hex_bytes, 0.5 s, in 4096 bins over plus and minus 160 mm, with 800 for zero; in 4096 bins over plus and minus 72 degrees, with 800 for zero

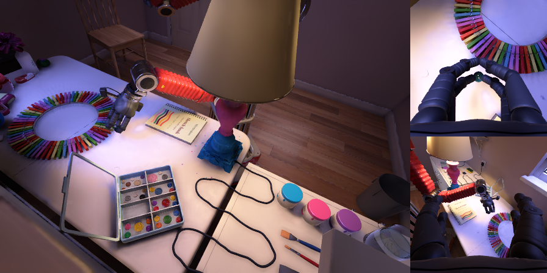R -244 194 810, 35 36 -87, -88 -21 -44, 126, tips 18 -74 147, 18 74 147, -18 74 147, -18 -74 147. L -292 530 516, -56 82 -13, -23 0 97, 0, tips 18 7 146, 18 -6 146, -18 -13 145, -18 14 146. Camera 1336, 6 74 67, 100 -8 0

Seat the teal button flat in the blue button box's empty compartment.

80080080080080080000080080080080080080080080080080080080087680675C7F98237FBFFF800800800800800800800800800800800800
